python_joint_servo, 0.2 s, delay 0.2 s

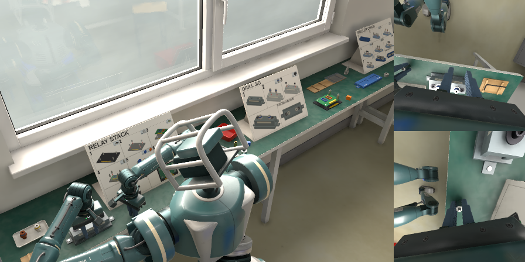R joints 89 -6 -99 85 -90 81 -19, 368 121 21, 0 0 -100, 94 35 0, 13. L joints 123 84 -111 134 100 -96 46, 302 321 131, 0 0 -100, 6 100 0, 28. Torso joints 268. Base. Camera -583 508 1229, 63 -48 -61, -60 -80 0
right.servo_j([1.553, -0.105, -1.724, 1.491, -1.576, 1.415, -0.328])
right.gripper.move(0.013)
left.servo_j([2.147, 1.468, -1.943, 2.343, 1.753, -1.682, 0.809])
left.gripper.move(0.028)
torso.move(0.268)
base.move(0.000, 0.000, 0.000)

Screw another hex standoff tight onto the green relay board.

right.servo_j([1.565, -0.103, -1.713, 1.495, -1.566, 1.426, -0.328])
right.gripper.move(0.000)
